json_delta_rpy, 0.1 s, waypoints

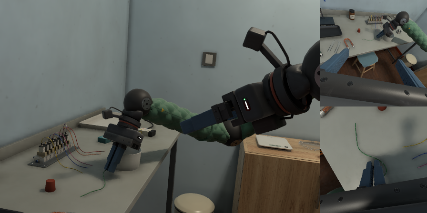R 849 98 33, 25 44 -86, 88 -47 1, 5. L 591 381 263, 67 -57 -48, -62 -78 8, 110. Camera 618 873 366, 12 -98 -18, -99 -14 7

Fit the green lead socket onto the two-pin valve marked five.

{"right": {"position": {"x": -19.8, "y": 16.7, "z": -1.0}, "rotation": {"roll": 7.5, "pitch": -3.9, "yaw": -9.5}, "grip": 0.06}, "left": {"position": {"x": 0.5, "y": 0.3, "z": -0.8}}}
